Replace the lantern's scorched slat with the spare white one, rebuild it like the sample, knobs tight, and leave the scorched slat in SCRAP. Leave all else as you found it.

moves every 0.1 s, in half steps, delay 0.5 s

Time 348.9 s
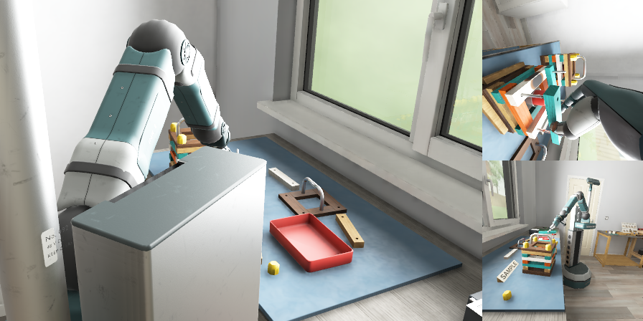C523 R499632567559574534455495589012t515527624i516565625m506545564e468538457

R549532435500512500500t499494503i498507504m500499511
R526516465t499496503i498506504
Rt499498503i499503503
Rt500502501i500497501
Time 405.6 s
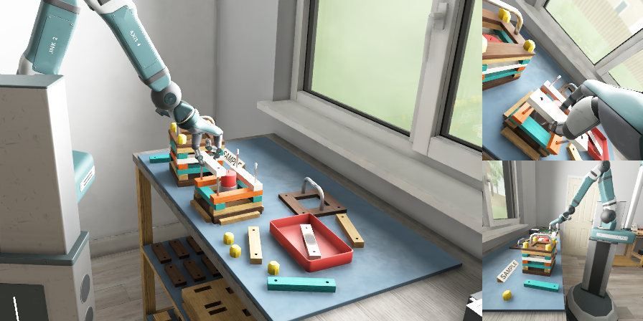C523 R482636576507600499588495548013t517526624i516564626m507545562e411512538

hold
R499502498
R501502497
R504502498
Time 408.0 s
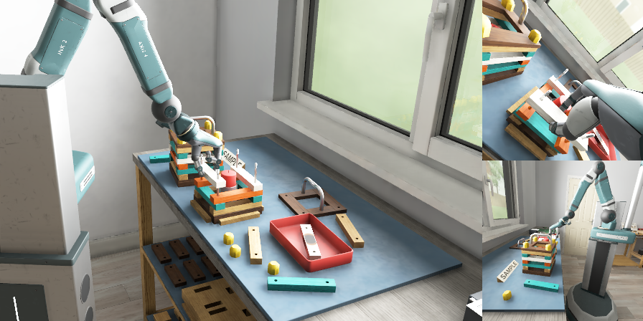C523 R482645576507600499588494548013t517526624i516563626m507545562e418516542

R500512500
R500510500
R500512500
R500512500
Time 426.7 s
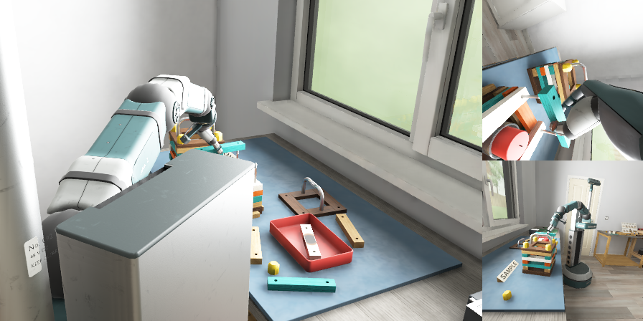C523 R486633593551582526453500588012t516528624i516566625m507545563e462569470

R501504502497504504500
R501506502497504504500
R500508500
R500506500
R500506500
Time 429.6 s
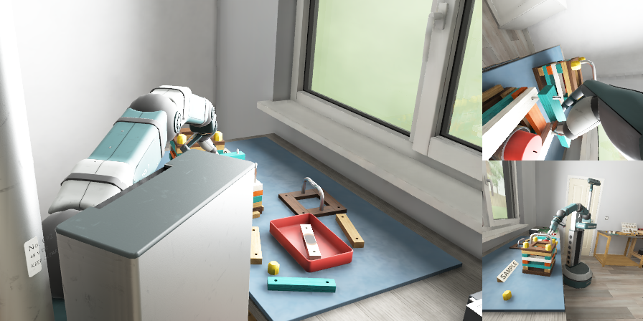C523 R486641593549584524455500589012t516528624i516565625m507545563e462574471

R500510500
R500508500
R500508500
R500510500
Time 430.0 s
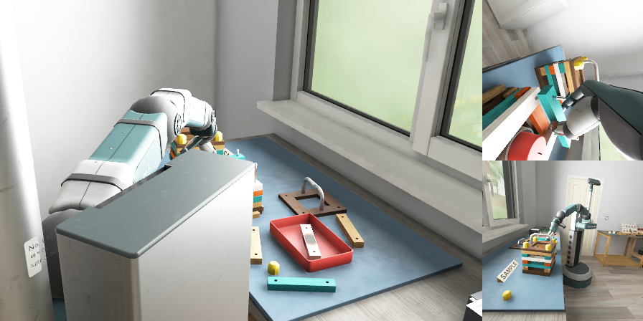C523 R486643593549584524455500589012t516528624i516565625m507545563e462575471

R500510500
R500510500
R499508498
hold
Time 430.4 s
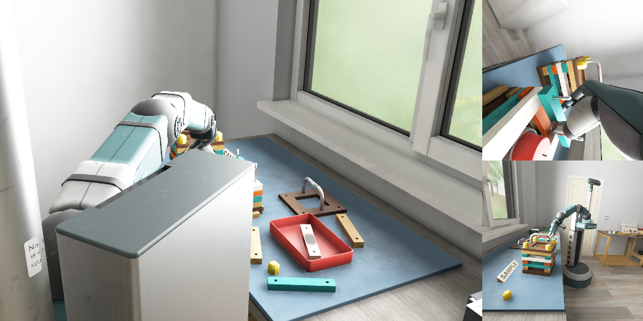C523 R486646593549584524455500589012t516528624i516565625m507545563e462576472

R500500500
hold
hold
Rt501507498i501492498
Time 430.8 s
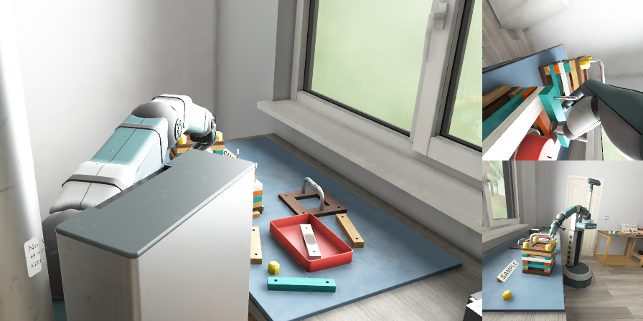C523 R486648593549584524455500589012t516528624i516565625m507545563e462578472

Rt500499500i500499500
Rt500498500i500502500
Rt500496500i500504500
Ri500504500
hold
Rm500499505
Rt500499500m500498507
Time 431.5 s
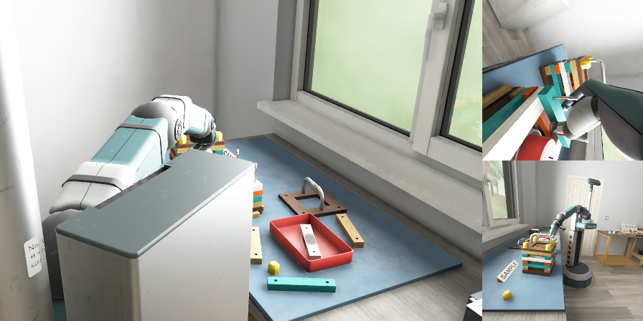C523 R486648593549584524455500589013t516527624i516566625m507545563e462578472

Rm500498508
Rm499500506
R500488500m499501504
R500468500m500500502
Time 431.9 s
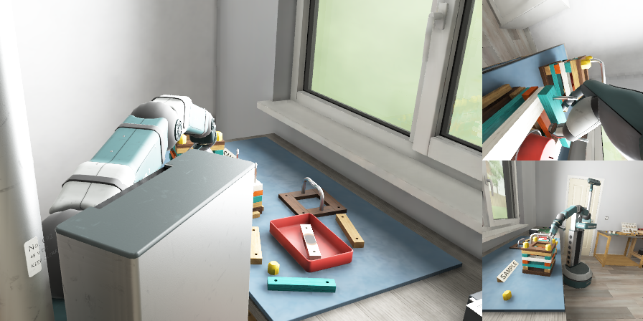C523 R486648593549584524455500589019t516523624i515570625m507545563e462578472

R500442500t499500500m500500502
R500418500
R511422487500502500500t500496500i500504500
R530448468500504500500t500496500
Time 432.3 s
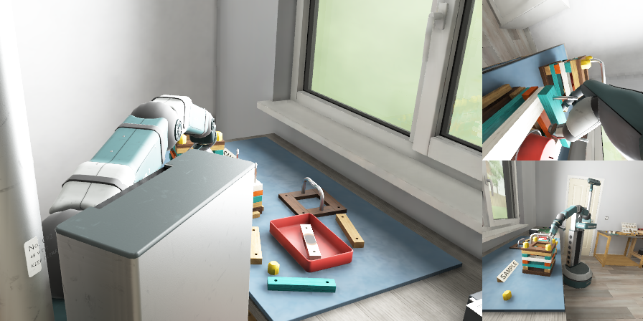C523 R486648593549584524455500589019t516523624i515570626m507543571e462578472

R549480448502508499500
R562508434502510499500
R566524425501510497500
R566528421501510497500
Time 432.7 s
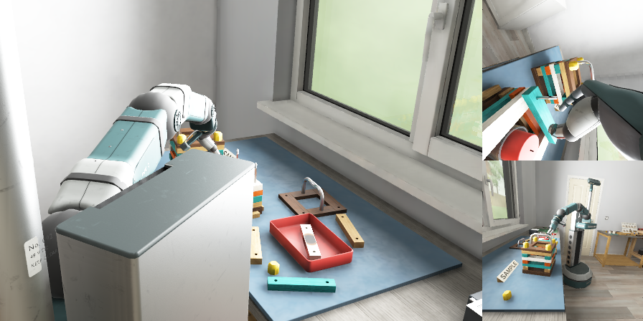C523 R486637593549584525455500589019t515523624i516571626m506543574e462572471

R563528420502512499500
R560528419502512499500
R560528417501510497500
R556530415501510497500
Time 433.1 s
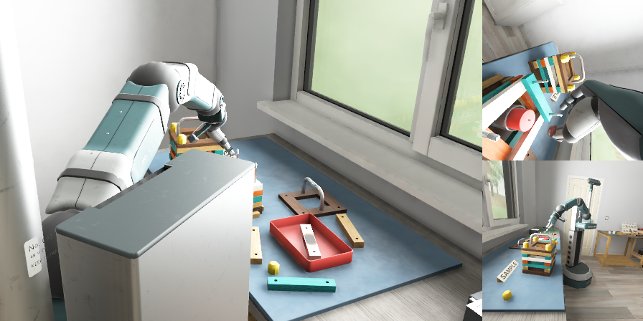C523 R495631583551583523460499592025t515519624i516575626m506543574e465556464

R552530412501512497500
R550530413501512497500
R548530410501512497500
R546530409501512497500
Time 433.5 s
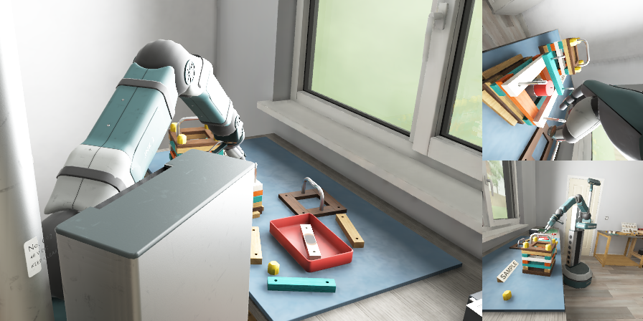C523 R509637566554582520467498595025t515519624i516575626m506543574e470546457

R540530407501512497500
R538532406501512497500
R535530406501512497500
R531532403501514497500
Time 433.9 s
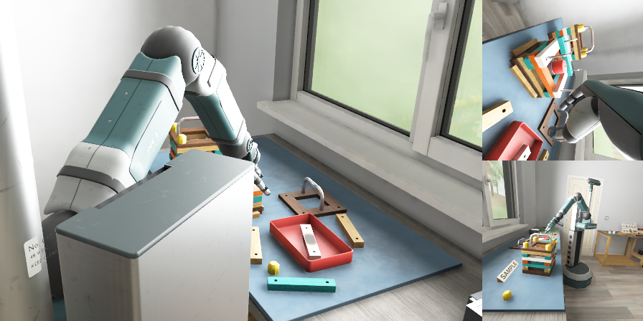C523 R520643547557580517475497597025t515519624i516575626m506543574e475540451

R527534403501514497500
R524532402501512497500
R520532403501512497500
R516532405501512497500
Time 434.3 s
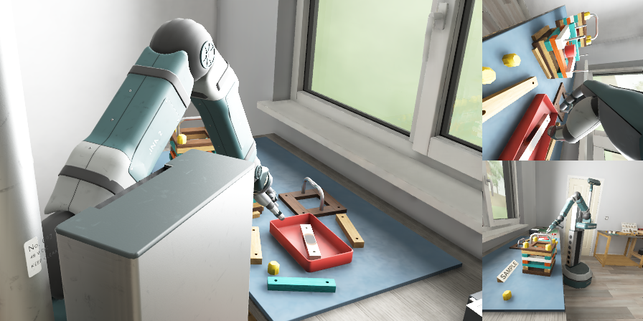C523 R528650527560579513484496599025t515519624i516575626m506543574e479537446

R512528418501512497500
R508522436499508498500
R506514460499506498500
R504506482
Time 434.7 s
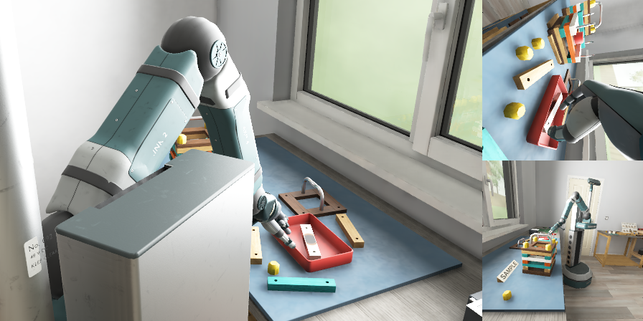C523 R534657507562578508493495600025t515519624i516575626m506543574e484536441

hold
hold
hold
R500516500
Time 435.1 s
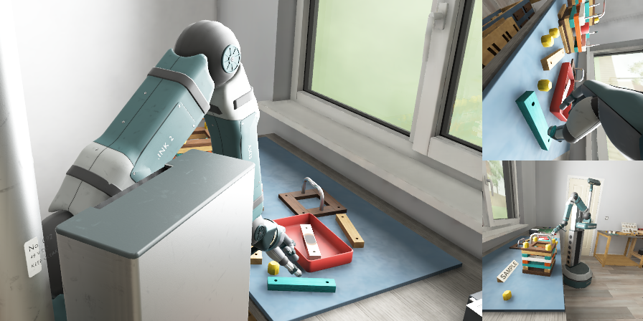C523 R536663489564577504501494600025t515519624i516575626m506543574e489537439

R502534499
R503542501
R501538502
R498522501
hold
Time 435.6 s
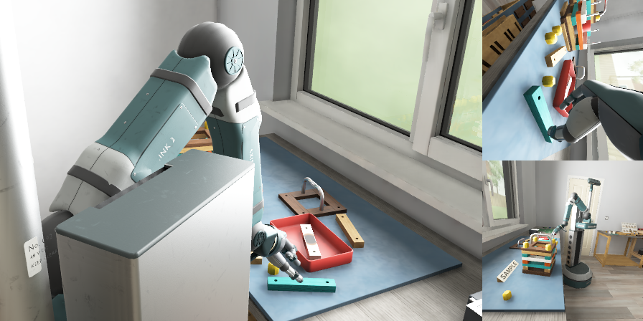C523 R536664487564577503502494600025t515519624i516575626m506543574e490537439

hold
Rt500506500i500495500
hold
Ri500495500
